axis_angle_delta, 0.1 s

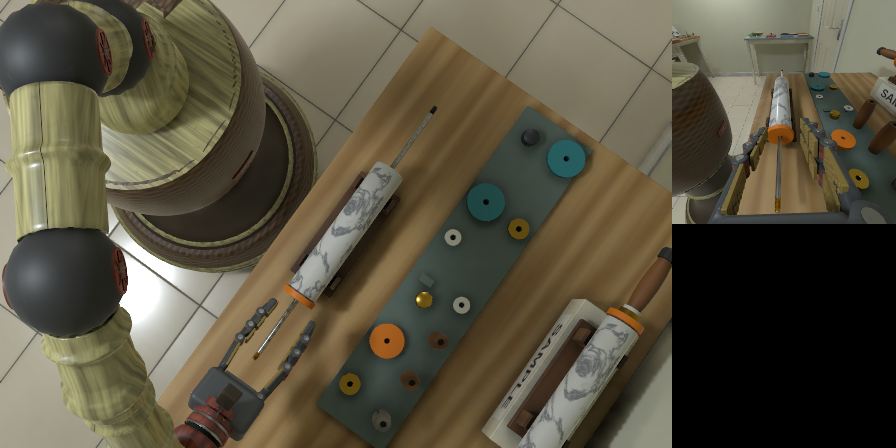R 419 -174 113, 2 89 -46, 100 -1 2, 53. Base. Camera 467 -99 1352, -6 7 -100, 83 56 -1

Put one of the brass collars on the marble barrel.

position: 1.5 -0.5 0.4; rotation: -0.93 -0.24 0.27 9.3; gripper: 4.3
base: 0.0 0.0 0.0
